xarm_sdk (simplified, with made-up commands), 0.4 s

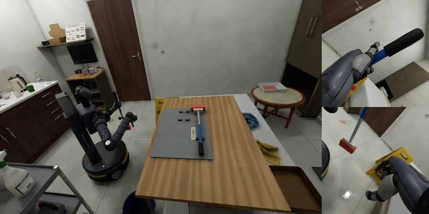R 356 -311 667, 6 9 -99, 55 83 10, 41, tips 15 8 124, 15 85 125, 7 43 74, -10 40 66, -21 39 60. L 405 -14 805, 78 -56 28, -56 -82 -11, 0, tips 64 -97 78, 22 -39 61, 6 -39 52, -12 -37 47, -28 -35 52. Base. Camera -100 -1556 1583, 48 71 -51, 77 -62 -14
right.set_servo_cartesian([355.6, -310.5, 667.4, 174.1, -0.1, 146.7])
right.set_gripper_position(367)
right.move_thumb(15.1, 7.8, 123.9)
right.move_index(15.0, 85.2, 125.3)
right.move_middle(6.6, 43.2, 74.0)
right.move_ring(-9.9, 40.0, 66.1)
right.move_little(-21.5, 39.3, 59.7)
left.set_servo_cartesian([405.4, -14.1, 805.2, -20.8, -72.6, 165.8])
left.set_gripper_position(0)
left.move_thumb(63.9, -97.2, 78.3)
left.move_index(22.5, -39.2, 61.0)
left.move_middle(5.6, -39.0, 52.4)
left.move_ring(-12.1, -37.4, 47.1)
left.move_little(-28.0, -35.0, 52.5)
base.move(0.0, 0.0, 0.0)

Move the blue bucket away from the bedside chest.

right.set_servo_cartesian([355.5, -310.5, 667.4, 174.1, -0.1, 146.7])
right.set_gripper_position(371)
right.move_thumb(15.1, 7.9, 123.9)
right.move_middle(6.6, 44.0, 73.4)
right.move_ring(-10.0, 40.8, 66.0)
right.move_little(-20.7, 39.3, 59.1)
left.set_servo_cartesian([405.4, -14.2, 805.5, -21.1, -72.8, 166.1])
left.move_thumb(64.4, -96.0, 79.8)
left.move_index(22.4, -40.8, 57.5)
left.move_middle(5.1, -43.5, 52.8)
left.move_ring(-12.6, -40.6, 46.0)
left.move_little(-28.3, -37.1, 49.8)
base.move(3.0, 0.0, -1.2)
